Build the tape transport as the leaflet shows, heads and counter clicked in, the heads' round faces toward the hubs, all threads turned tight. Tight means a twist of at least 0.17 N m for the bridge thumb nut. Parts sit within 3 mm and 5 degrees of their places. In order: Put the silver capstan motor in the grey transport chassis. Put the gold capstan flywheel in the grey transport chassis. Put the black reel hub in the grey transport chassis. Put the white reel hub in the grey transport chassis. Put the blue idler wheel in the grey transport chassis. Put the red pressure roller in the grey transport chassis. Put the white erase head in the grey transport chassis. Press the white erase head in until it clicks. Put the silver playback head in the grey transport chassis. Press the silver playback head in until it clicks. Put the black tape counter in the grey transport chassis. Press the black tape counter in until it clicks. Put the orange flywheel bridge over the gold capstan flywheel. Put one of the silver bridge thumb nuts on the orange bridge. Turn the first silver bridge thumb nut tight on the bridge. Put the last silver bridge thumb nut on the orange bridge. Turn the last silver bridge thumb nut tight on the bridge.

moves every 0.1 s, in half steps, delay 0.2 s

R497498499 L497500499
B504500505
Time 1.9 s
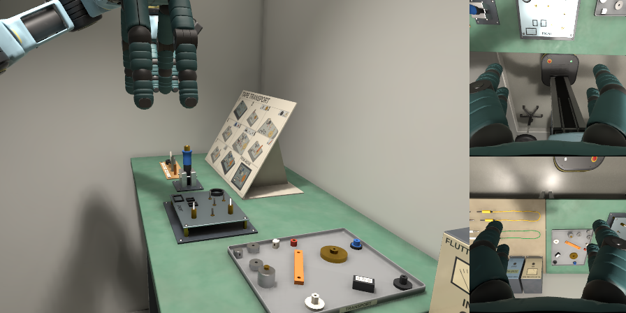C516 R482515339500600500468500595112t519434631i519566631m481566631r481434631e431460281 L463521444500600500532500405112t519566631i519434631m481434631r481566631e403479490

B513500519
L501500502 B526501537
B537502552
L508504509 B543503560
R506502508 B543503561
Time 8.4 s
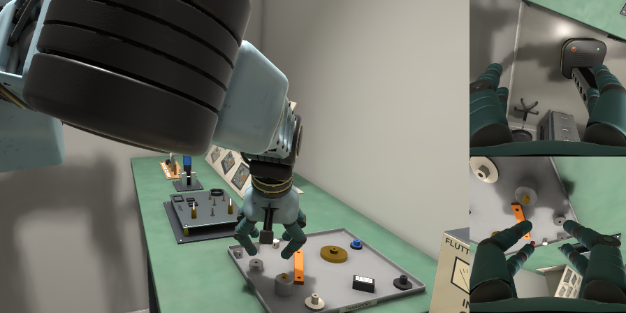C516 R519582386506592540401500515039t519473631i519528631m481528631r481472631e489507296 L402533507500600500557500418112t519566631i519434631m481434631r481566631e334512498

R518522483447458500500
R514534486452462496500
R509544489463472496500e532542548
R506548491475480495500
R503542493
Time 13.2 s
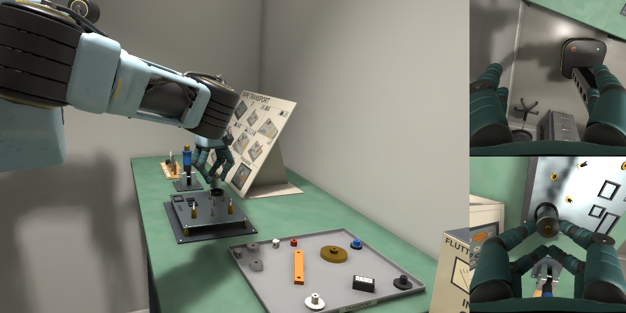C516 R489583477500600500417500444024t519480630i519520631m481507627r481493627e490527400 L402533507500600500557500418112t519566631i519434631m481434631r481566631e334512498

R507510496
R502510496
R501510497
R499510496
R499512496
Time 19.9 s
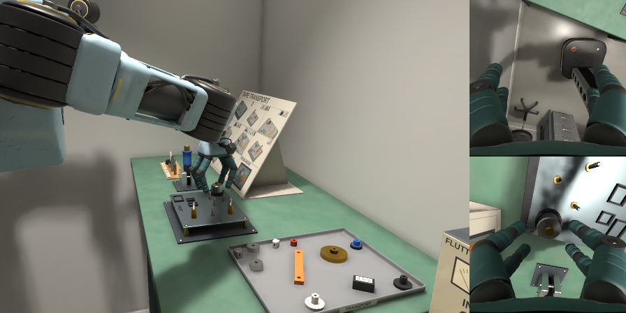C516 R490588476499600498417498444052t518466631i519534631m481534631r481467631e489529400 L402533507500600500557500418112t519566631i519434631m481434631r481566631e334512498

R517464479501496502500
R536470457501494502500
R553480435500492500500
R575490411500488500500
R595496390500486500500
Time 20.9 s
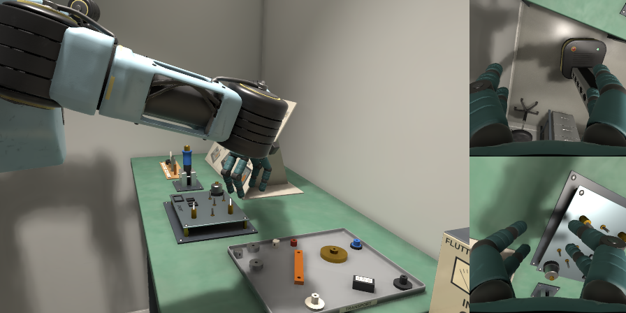C516 R514582450499600500424499435052t518466631i519534631m481534631r481467631e507529377 L402533507500600500557500418112t519566631i519434631m481434631r481566631e334512498

R616504364500482500500
R615514367502484499500
R613524371502484499500
R601534384499486498500
R586540401499486498500
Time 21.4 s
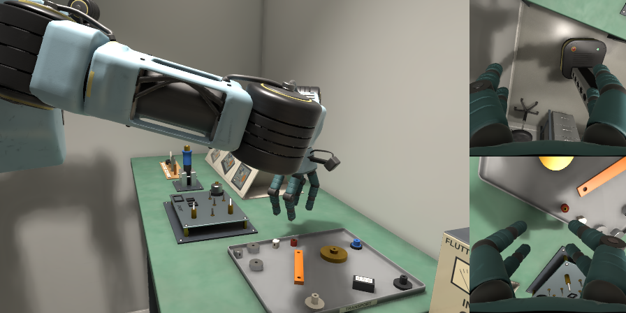C516 R537583424499600500433500426052t518466631i519534631m481534631r481467631e513527353 L402533507500600500557500418112t519566631i519434631m481434631r481566631e334512498

R562538427
R543528449
R523516470501496497500
hold
hold
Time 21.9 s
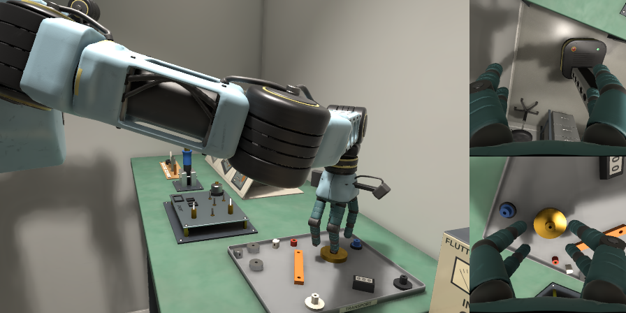C516 R552590407499600500439500421052t518466631i519534631m481534631r481467631e512527342 L402533507500600500557500418112t519566631i519434631m481434631r481566631e334512498

R501500497500500500500
hold
hold
hold
R496502498
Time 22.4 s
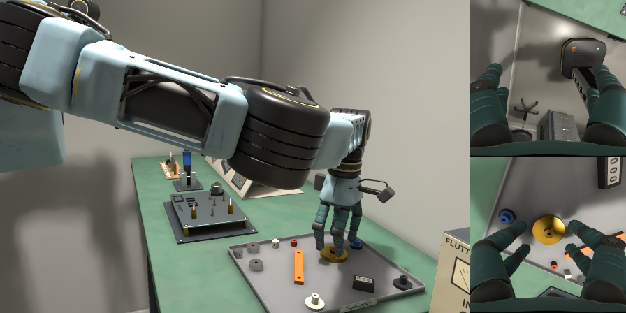C516 R553591406500600500439500420052t518466631i519534631m481534631r481467631e512527341 L402533507500600500557500418112t519566631i519434631m481434631r481566631e334512498

R493508497
R493518497499502498500
R496526498
R497530499
R499526498500500500500
R499518498
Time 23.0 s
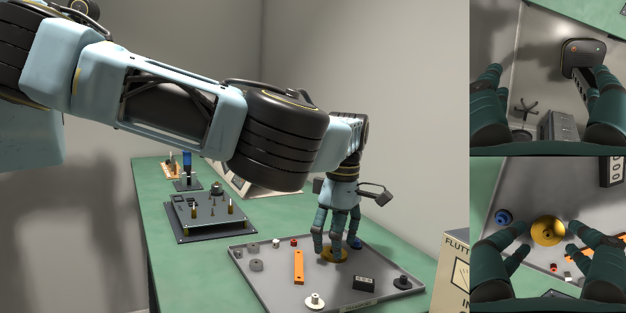C516 R553593406500600500439500421052t518466631i519534631m481534631r481467631e512528341 L402533507500600500557500418112t519566631i519434631m481434631r481566631e334512498

R499510498
hold
hold
hold
Rt500506500i500494500m500494500r500506500
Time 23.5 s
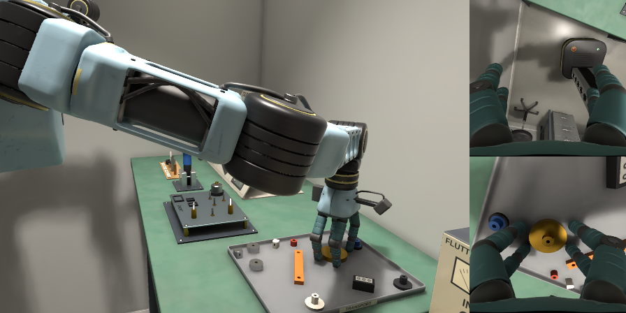C516 R553597406500600500439500421052t518466631i519534631m481534631r481467631e512529342 L402533507500600500557500418112t519566631i519434631m481434631r481566631e334512498

Rt500512500i500488500m500488500r500512500
hold
Rt500502500i500498500m500498500r500501500
Rt500503499i500492498m500492498r500506499
Rt500508497i500485495m500485495r500514496
R497502499t500511497i500482495m500481495r500518495
R488492503500498500500m500484495
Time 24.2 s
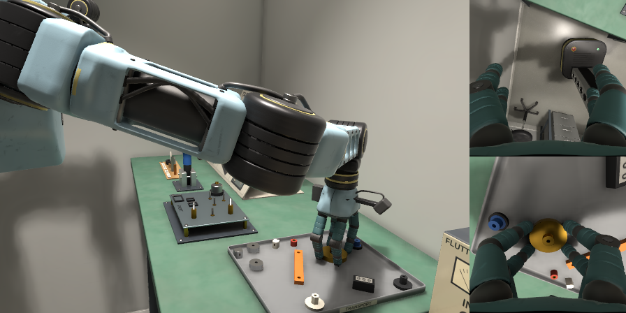C516 R553597406500600500439500421037t518474631i519527631m481527631r481474631e512529342 L402533507500600500557500418112t519566631i519434631m481434631r481566631e334512498

R474478508500496500500r500517495
R450448522500492500500
R425422536500486500500
R393408553500482500500
R370410565501476502500
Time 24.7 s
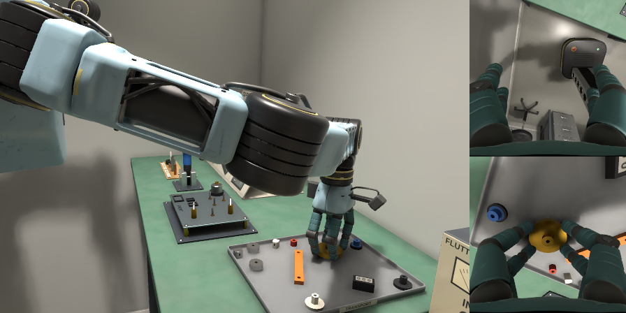C516 R549594408500600500440500420034t519475630i519525631m481525630r481475630e512529341 L402533507500600500557500418112t519566631i519434631m481434631r481566631e334512498

R352430573501474502500
R343452579501472502500
R339474579500472500500
R341488578500472500500
R353494572501474502500
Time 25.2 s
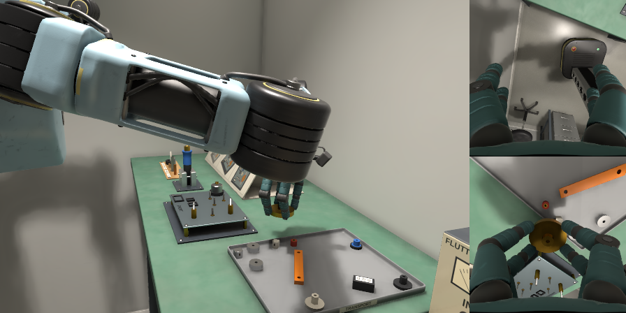C516 R524579421501600500453501412034t519475630i519525631m481525630r481475630e513526345 L402533507500600500557500418112t519566631i519434631m481434631r481566631e334512498

R371496563501478502500
R401502547501482502500
R429510534501488502500
R457520519501492502500
R478528507
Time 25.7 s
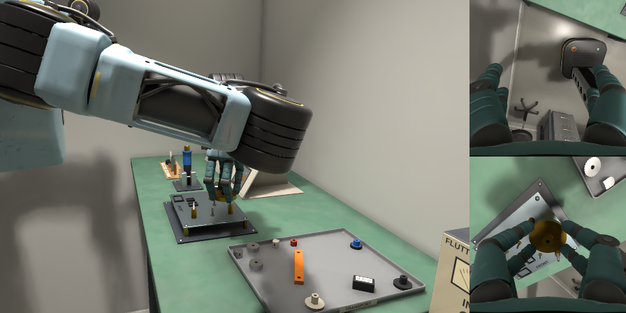C516 R497578435501600500469500405034t519475630i519525631m481525630r481475630e512529360 L402533507500600500557500418112t519566631i519434631m481434631r481566631e334512498

R491528501
R497522499
R499514498
hold
hold
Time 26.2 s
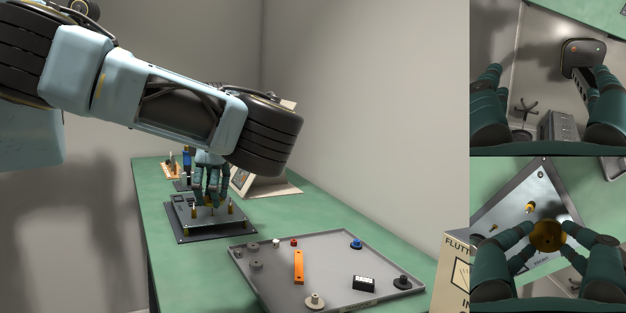C516 R491583438500600500472500404034t519475630i519525631m481525630r481475630e510532363 L402533507500600500557500418112t519566631i519434631m481434631r481566631e334512498

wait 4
R501498497
hold
R502502496
R501504497
R501508497
R499510498
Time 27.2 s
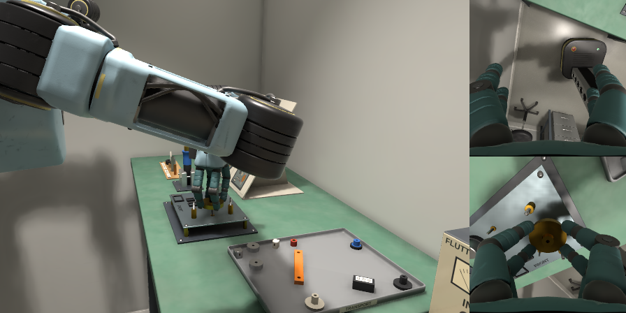C516 R491584438500600501472501404034t519475630i519525631m481525630r481475630e510532363 L402533507500600500557500418112t519566631i519434631m481434631r481566631e334512498

R499510498
R501510497
R501510497
R501510497
R499510498
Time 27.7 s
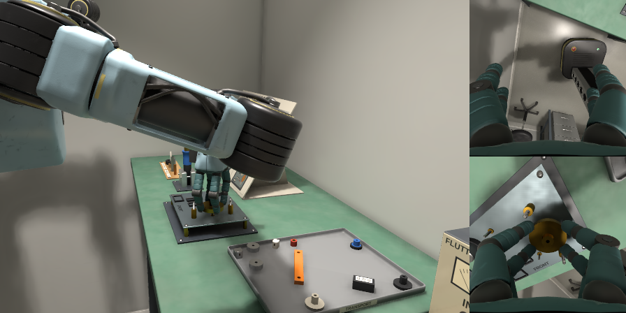C516 R491586438500600501472501404034t519475630i519525631m481525630r481475630e510533363 L402533507500600500557500418112t519566631i519434631m481434631r481566631e334512498

R499510498
R498510497
R499510496
R499508496
hold
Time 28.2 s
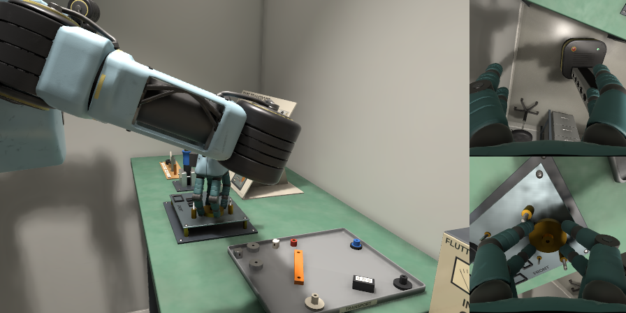C516 R492589438500600501472501404034t519475630i519525631m481525630r481475630e509534363 L402533507500600500557500418112t519566631i519434631m481434631r481566631e334512498

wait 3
Rt500507498i500489497m500489497r500513496
Rt500502499i500496499m500496499r500505499
Rt500499500i500501500m500501500r500499500
Rt500497500i500503500m500503500r500497500
Rt500495500i500505500m500505500r500495500
Rt500492500i500508500m500508500r500492500
hold
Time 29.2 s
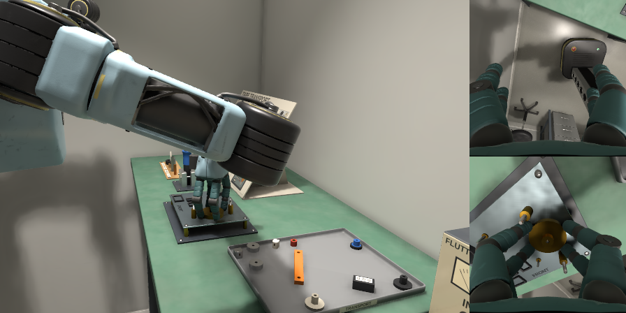C516 R491590438500600501472501404038t519473630i519527631m481527631r481473631e509534363 L402533507500600500557500418112t519566631i519434631m481434631r481566631e334512498

Ri500504500m500504500r500496500
Rt500499500
R499498498t500500501
hold
R499494498
R499490498
R501488497
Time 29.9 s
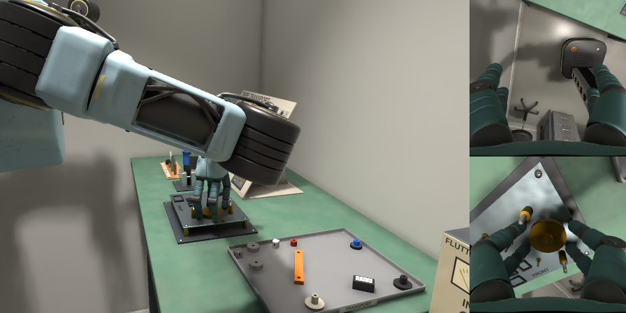C516 R491590438500600501472501404052t519466631i519534631m481534631r481466631e509534363 L402533507500600500557500418112t519566631i519434631m481434631r481566631e334512498

R501486497
R501488497
R499490498
R499492498
hold
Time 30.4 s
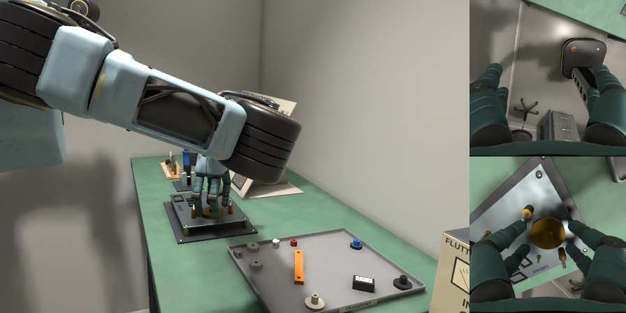C516 R492588438500600501472501404052t519466631i519534631m481534631r481466631e509534363 L402533507500600500557500418112t519566631i519434631m481434631r481566631e334512498

hold
hold
hold
R501488497t500512500i500488501m500488501r500512501
R502474496
R511448491t500513499i500488500m500488500r500512500
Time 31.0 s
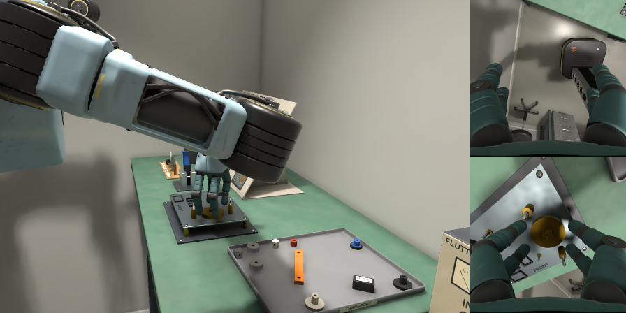C516 R491587438500600501472501404051t519466631i519534631m481533631r481466631e510533363 L402533507500600500557500418112t519566631i519434631m481434631r481566631e334512498

R522424483t500503499i500497499m500497499r500503499
R544406468t500507498i500491497m500491497r500509497
R569402451500502500500t500501500i500497499m500497499r500503499
R598418431t500505499i500491498m500491498r500509498
R623442415498504501500t500508498i500487496m500487496r500513496
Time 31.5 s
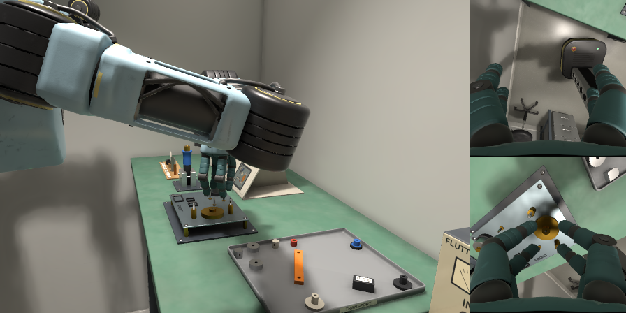C516 R496574435500600501472501404023t519481630i519520630m481519630r481480630e512529361 L402533507500600500557500418112t519566631i519434631m481434631r481566631e334512498

R640466403498504501500t500500501i500501501m500501501r500499501
R647486399497504499500t500503500i500496500m500497500r500504500
R649506395499504498500t500496502i500507503m500507503r500493503
R650522394499504498500
R650542394499504498500
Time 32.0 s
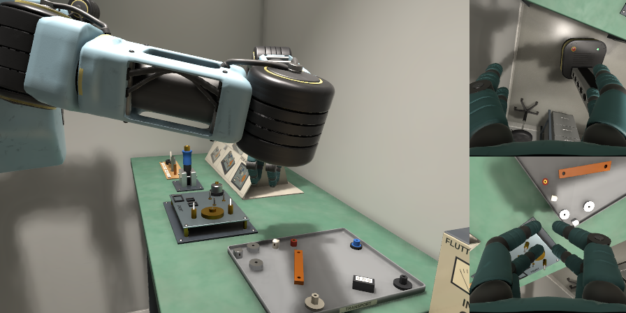C516 R522565418499600501470500405012t519485630i519513629m481513629r481487629e514522344 L402533507500600500557500418112t519566631i519434631m481434631r481566631e334512498

R652560396499504498500
R650578397499504498500
R647588399499506498500
R629586409
R609576422
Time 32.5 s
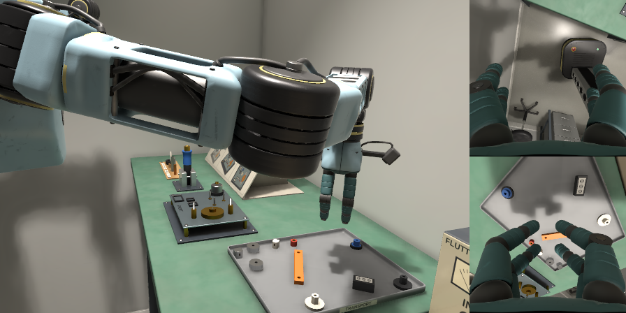C516 R552575397498600500467500406019t519482631i519518631m481518631r481482631e512521333 L402533507500600500557500418112t519566631i519434631m481434631r481566631e334512498

R579558442499502496500
R553540460
R527522479
hold
R503504498
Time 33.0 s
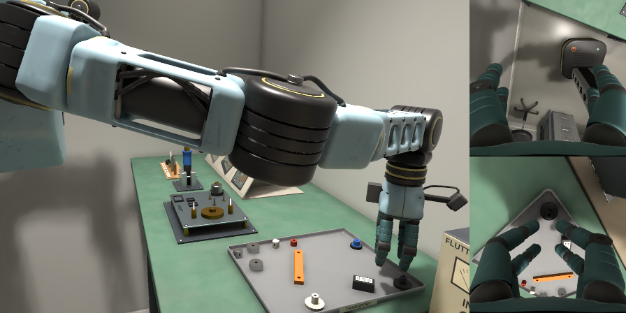C516 R571588384499600500465500406019t519482631i519518631m481518631r481482631e512524336 L402533507500600500557500418112t519566631i519434631m481434631r481566631e334512498

hold
hold
hold
R494504499499502498500
R493512500499504498500
R493522500
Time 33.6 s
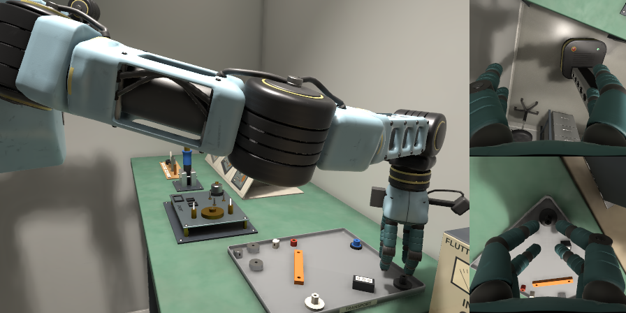C516 R572589384500600500465500406019t519482631i519518631m481518631r481482631e512525337 L402533507500600500557500418112t519566631i519434631m481434631r481566631e334512498

R494530499
R497530499
R499524498
R499514498
hold
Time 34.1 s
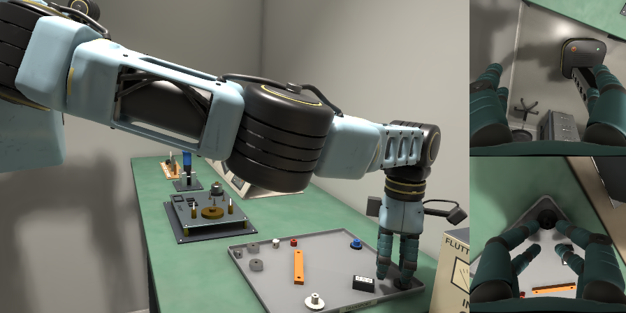C516 R571594384500600500464500407019t519482631i519518631m481518631r481482631e512526337 L402533507500600500557500418112t519566631i519434631m481434631r481566631e334512498

hold
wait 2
Rt500505500i500495500m500496500r500505500
hold
Rt500505500m500496500
Rt500505500i500495500m500496500r500505500
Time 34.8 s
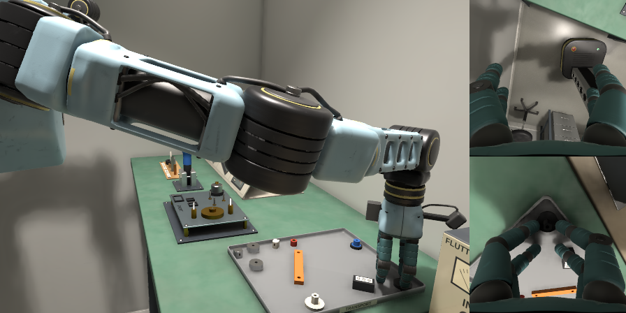C516 R571595384500600500464500407018t519483631i519517631m481517631r481483631e512527337 L402533507500600500557500418112t519566631i519434631m481434631r481566631e334512498

Rt500505500i500495500m500496500r500505500
Rt500501500i500501500m500496500r500505500
Ri500501499m500496500r500505500
R499500498i500500499m500496500r500505500
Rm500496500r500504500
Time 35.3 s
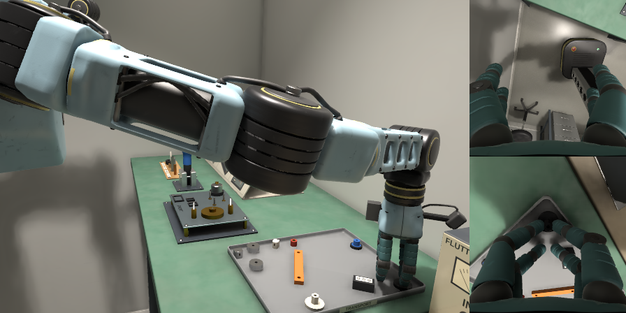C516 R571595384500600500464500407008t519489632i519513632m481511631r481490631e512527337 L402533507500600500557500418112t519566631i519434631m481434631r481566631e334512498

Rm500496500
Rt500503499i500497499m500498499r500503499
Rt500506497i500492497m500493496r500508496
Rt500508497i500490496m500491495r500510495
hold
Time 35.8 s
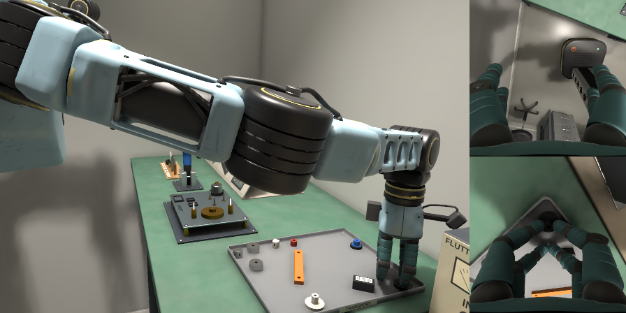C516 R571595384500600500464500407008t519489631i519514631m481508631r481494631e512527337 L402533507500600500557500418112t519566631i519434631m481434631r481566631e334512498

R495492503t500506498
R485482510500498500500t500505498i500490496
R469460526500494500500
R449434542500488500500
R424416566500482500500
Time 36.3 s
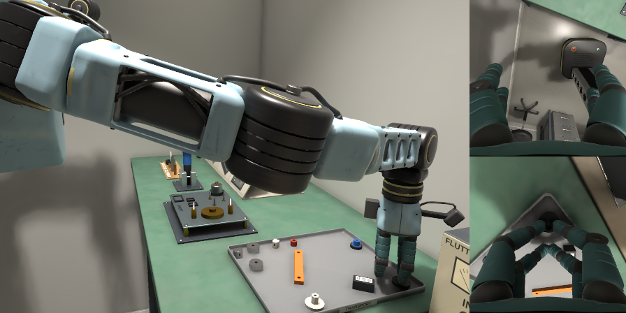C516 R570594385500600500464500407006t519491631i519513631m481507630r481495631e512527337 L402533507500600500557500418112t519566631i519434631m481434631r481566631e334512498

R400408584500478500500
R379420600501474502500
R369442610501472502500
R365466615499470503500
R365484618499470503500
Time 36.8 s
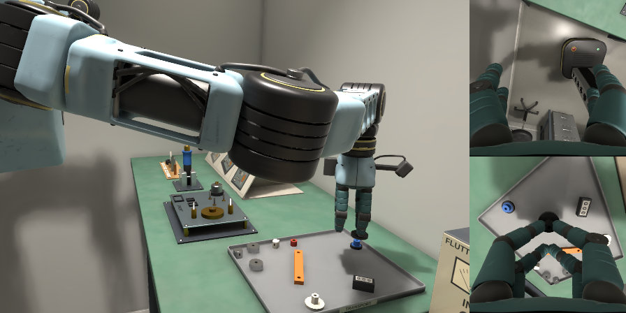C516 R553578400501600500477500403006t519490631i519513631m481507630r481495631e512523335 L402533507500600500557500418112t519566631i519434631m481434631r481566631e334512498

R363492619499470503500
R363498619501470502500
R363498616501470502500
R363500616501470502500
R365498615501470502500
